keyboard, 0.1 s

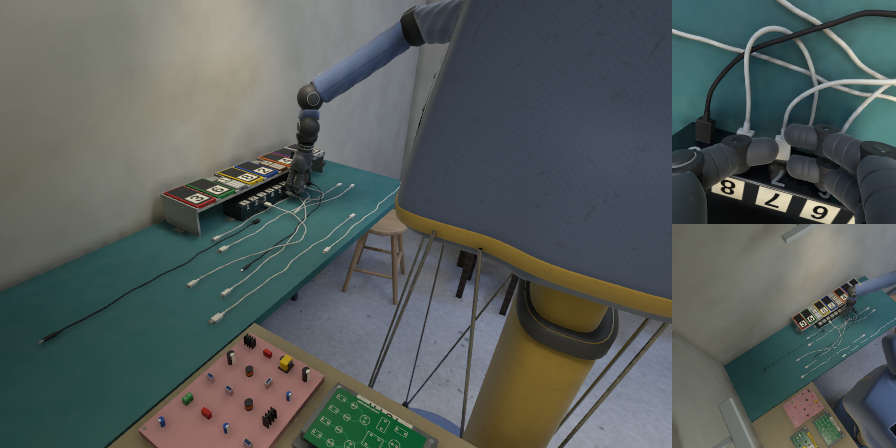R -114 600 1323, -14 97 18, -38 11 -92, 6, tips 0 -17 160, 15 9 163, -15 14 160. Base. Camera 629, 3 49 87, 100 -5 0

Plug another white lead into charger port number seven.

> x6 thumb 0 -1 0 index 0 1 0 middle 0 2 1
